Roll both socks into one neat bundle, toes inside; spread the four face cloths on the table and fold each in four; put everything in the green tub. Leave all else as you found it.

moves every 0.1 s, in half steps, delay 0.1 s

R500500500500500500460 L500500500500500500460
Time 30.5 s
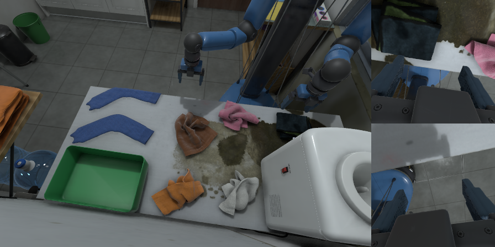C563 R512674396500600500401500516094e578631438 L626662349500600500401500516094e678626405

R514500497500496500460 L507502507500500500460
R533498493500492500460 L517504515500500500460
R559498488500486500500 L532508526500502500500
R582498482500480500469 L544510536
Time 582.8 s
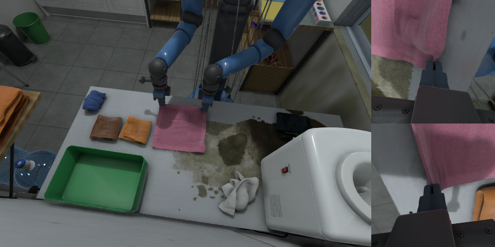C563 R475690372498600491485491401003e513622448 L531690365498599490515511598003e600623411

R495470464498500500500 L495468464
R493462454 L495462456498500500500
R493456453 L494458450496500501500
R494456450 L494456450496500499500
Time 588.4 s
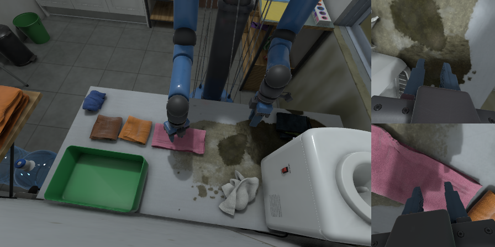C563 R495683323494600492412491453038e504619407 L578665334496598479516522596029e612624417

R543504500502534500500
R543504502502534500500
R543502502502534502500
R543502502502534502500
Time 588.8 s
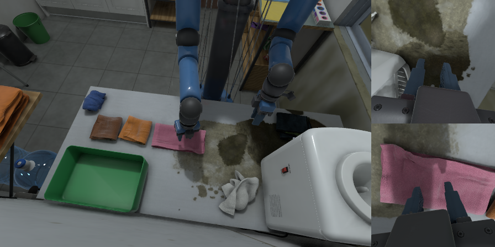C563 R505684323492600496403491478038e507619405 L580664334497598479516521596029e613624419

R543502502500534500500
R539504502500534500500
R537506503502534502500
R543512502502526502500
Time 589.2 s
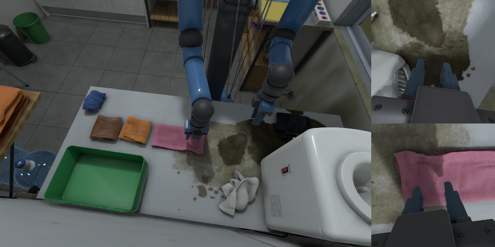C563 R515685323490599500401490507038e510617402 L580664334497598479516521596029e613624418

R551518500503516504500
R547524499501508504500
R534522497499502504500
R518514498500500502500
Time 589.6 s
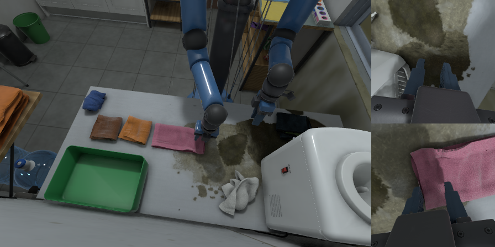C563 R524689323487599502402487515038e514616399 L580664334497598479516521596029e613624418

hold
hold
hold
R500506502
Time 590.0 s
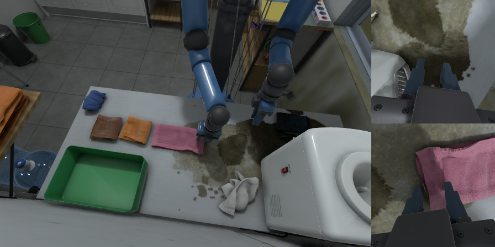C563 R525690323487599502402487515038e515615398 L580664334497598479516521596029e613624418

R500512502500500502500
R500518502
R502522500500500502500
R500526502500500502500
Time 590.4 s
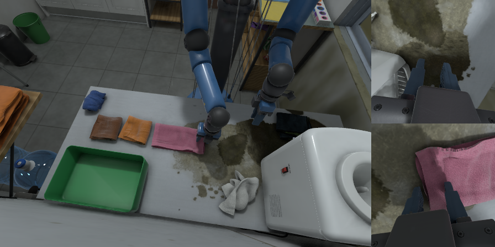C563 R525693323486599502402486514038e515615397 L580664334497598479516521596029e613624418

R500524502
R500520500
R500514500
R500506500
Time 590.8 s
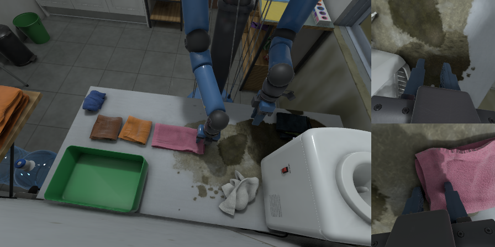C563 R525698323485599502402485514038e516614395 L580664334497598479516521596029e613624418

hold
hold
R500506500500500502462
hold
R500506500500500500500
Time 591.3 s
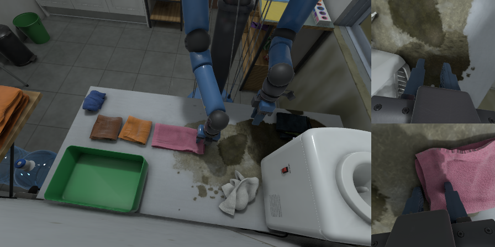C563 R525698323484599502402484514038e516614395 L580664334497598479516521596029e613624418

hold
hold
hold
hold
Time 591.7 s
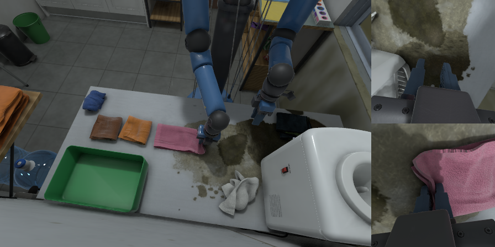C563 R525698323484599502402484515010e516614395 L580664334497598479516521596029e613624418

hold
hold
hold
R496500503500500498500
R495492503499500496500
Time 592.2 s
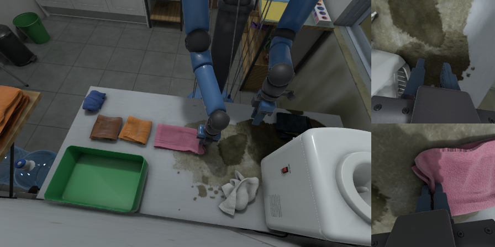C563 R525697323484599502402484514008e516614395 L580664334497598479516521596029e613624418

R491482504501500494500
R487472505500500492500
R486466503498500492500 L500498500
R488466502498500492500
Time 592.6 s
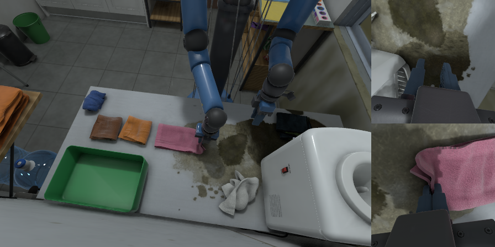C563 R523694323488599502402488514006e514616398 L580664334497598479516521596029e613624418

R491472504499500494500
R492480502499500496500
R496490501
hold
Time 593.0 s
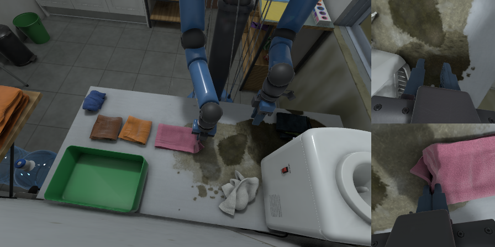C563 R521687324493600501401493514006e512617401 L580664334497598479516521596029e613624418

R500500500
hold
R498496500
R492488502500500498500
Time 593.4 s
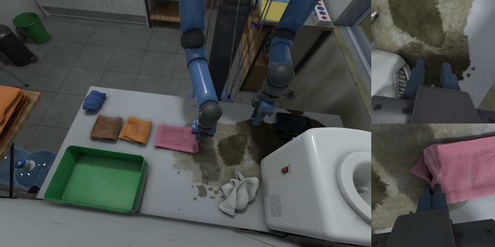C563 R521687324493600501401493514006e512617402 L580664334497598479516521596029e613624418

R484480503499502496500
R473468505499502496500
R465460507501500494500
R456462507500500492500
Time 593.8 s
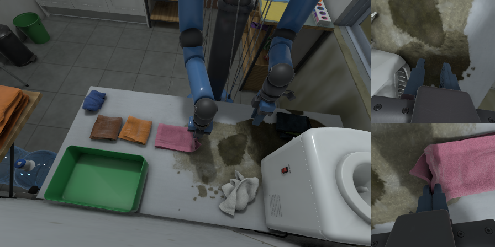C563 R516682325495600500401495515006e510618404 L580664334497598479516521596029e613624418

R453468507498502490500
R449472508498500490500
R447478509500500490500
R447490509500500488500
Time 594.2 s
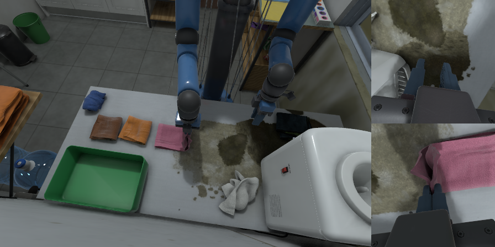C563 R506675326503600499401503515006e506619407 L580664334497598479516521596029e613624418

R447500509497500486500
R444508507497500486500
R444512507498500488500
R451520508498500490500
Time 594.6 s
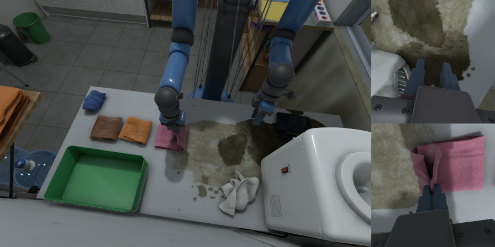C563 R492676329514599498402514515006e500619408 L580664334497598479516521596029e613624418

R456530507498500490500
R460536506498500490500
R462536505498500492500
R468534504499500494500
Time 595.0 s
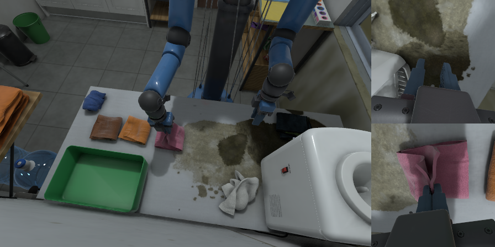C563 R483683330521598497403521515006e497619407 L580664334497598479516521596029e613624418

R474530505
R482522503
R488514502
R494508501
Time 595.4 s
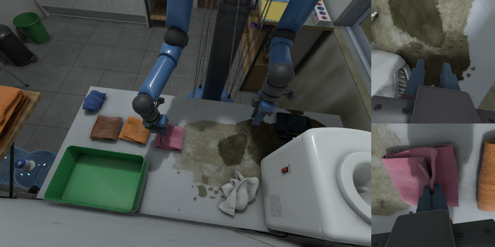C563 R479688331522597496404523515006e495618406 L580664334497598479516521596029e613624418

R498502500
hold
hold
R497506505
R494512509
